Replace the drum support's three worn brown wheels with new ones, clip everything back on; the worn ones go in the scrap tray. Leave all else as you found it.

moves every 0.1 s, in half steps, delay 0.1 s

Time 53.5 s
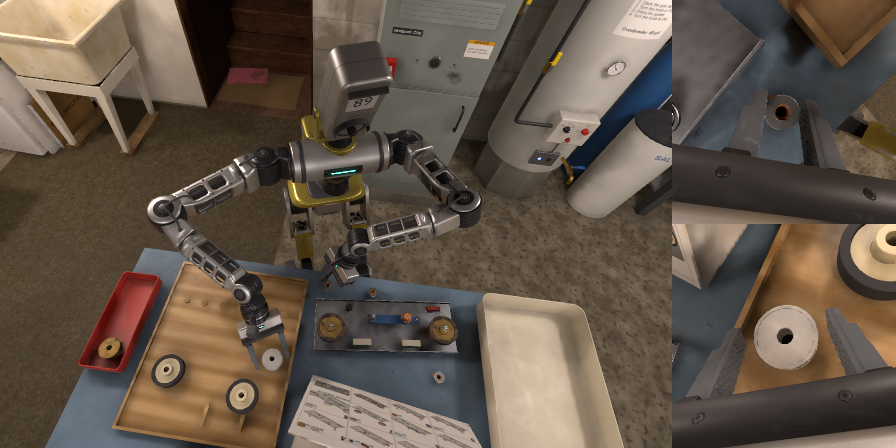C556 R473747302529571436409500458070e401692380 L507751359462591480453500588029e595678385

hold
R500500500498500499472 L500500500500500500513
hold
hold
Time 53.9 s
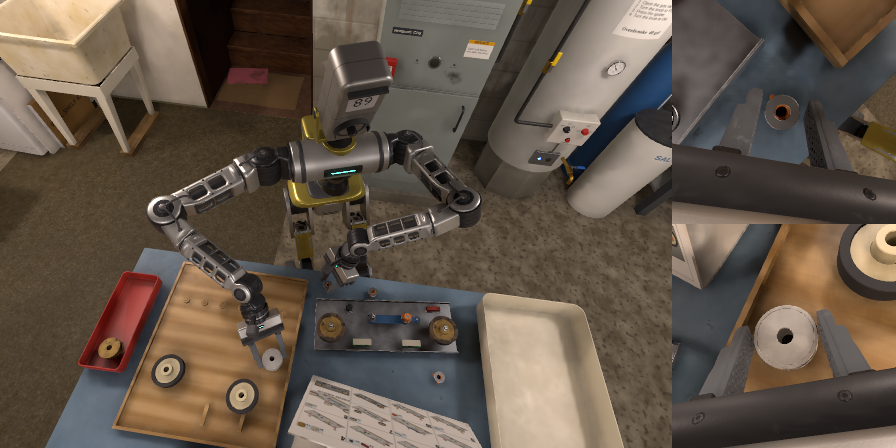C556 R473747302530570435409500458053e401692380 L507751359462590480453500588042e594678385

hold
R500498500 L500498500
R500484500 L500484500
R500466500 L501464498
R501446503500498500500 L511444493500496500500
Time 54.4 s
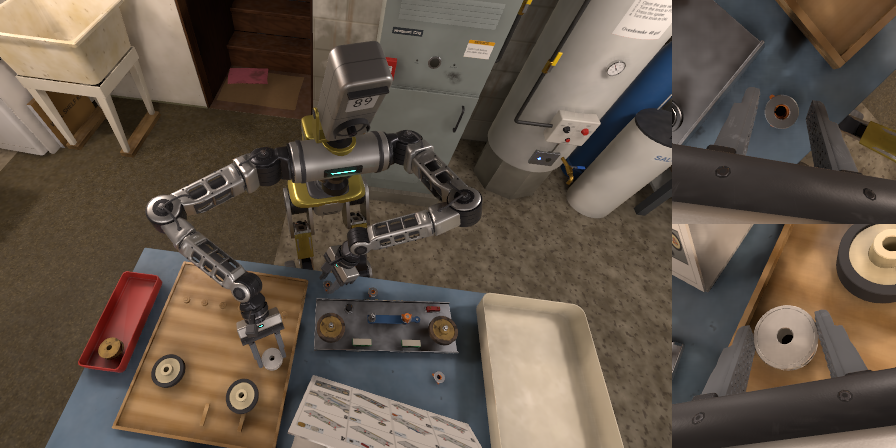C556 R473744302530570435409500458053e401691381 L507748359462590480453500588042e595677386

R504434505e500476504 L526434488500492500500
R523430512502490501500 L554446475500484500500
R546438524502482501500 L577464461500476500500
R569464537500474500500 L591478453500470500500
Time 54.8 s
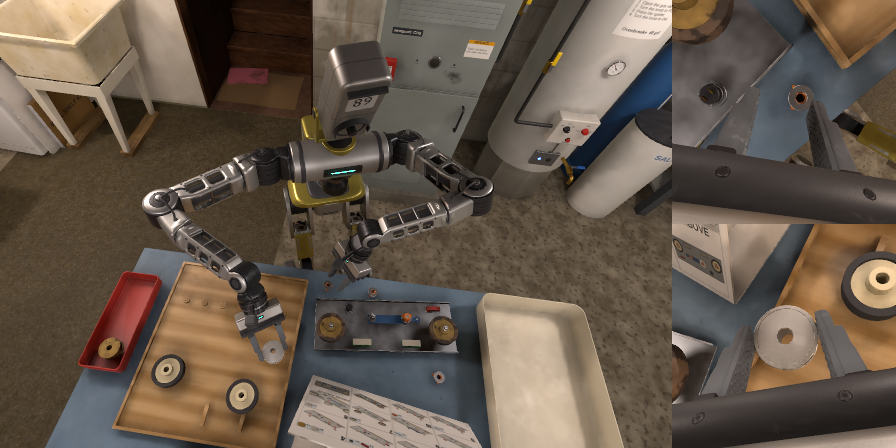C556 R476730304533571438412500453053e400687382 L516736355464590476445500583042e601671390

R584486546498468499500 L596488452500468500500
R590498552500464500500 L599492451501468498500e548494537
R590498552500464500500 L600492450501470498500e540494535
R589500554500464500500 L599490451500470500500
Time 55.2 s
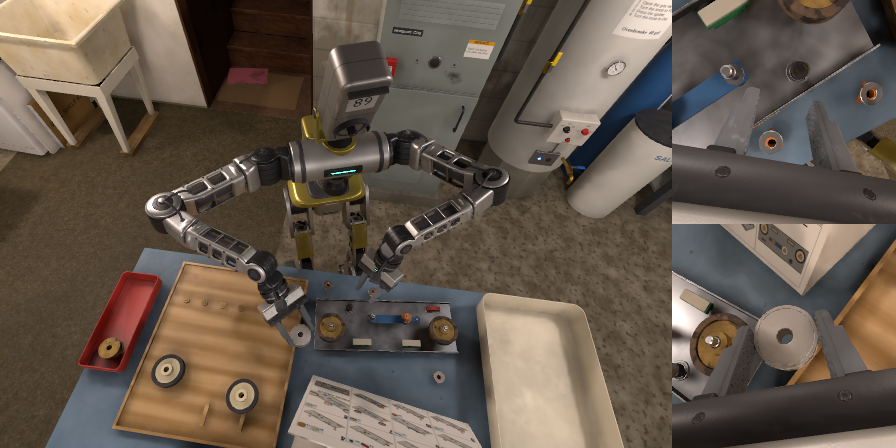C556 R495727315547571447426500433053e404685377 L537733344471591469427500568042e612670398

R589500554500464500500e535490468 L599492451500468500500
R589500554501464498500e540488466 L599492451500468500500
R589500554501464498500e546488465 L599492451500468500500
R586500552500464500500 L601492453500468500500
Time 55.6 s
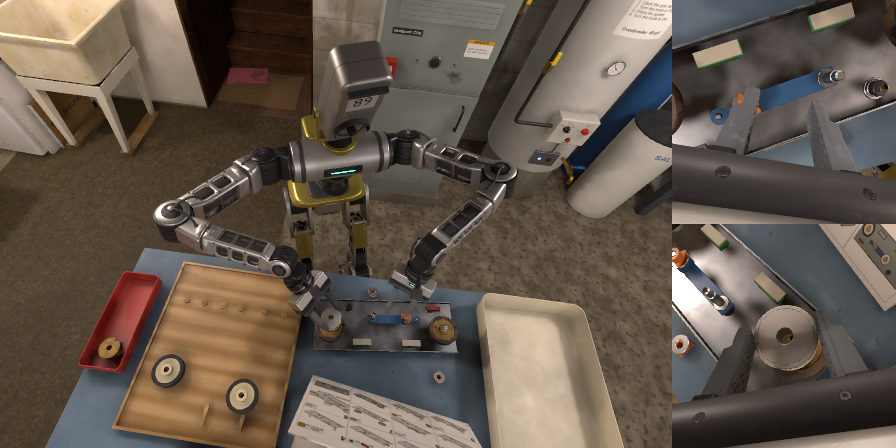C556 R515727327560571462447500415053e412683370 L560731333479590463412499548042e620671405

R579500547500468500500 L601490453501468498500
R557502536500476500500 L599490451499470497500
R536502522500486500500 L598492453498470499500
R515500510501494498500 L600492454500468500500
